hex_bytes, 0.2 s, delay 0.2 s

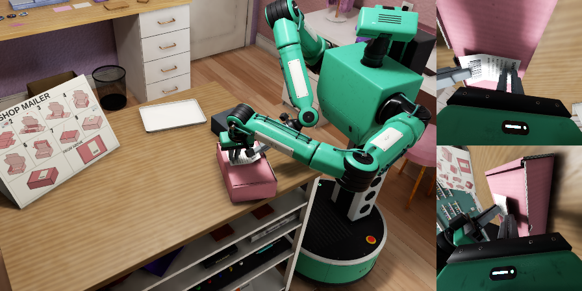R 171 906 1059, -79 56 -23, 55 82 12, 0. L 84 916 1037, -5 97 24, -98 1 -22, 10. Base. Camera 1864, 2 64 77, 100 -3 0

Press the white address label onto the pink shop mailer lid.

8007EF7F4800800800DCC801806804800800800E93800800800
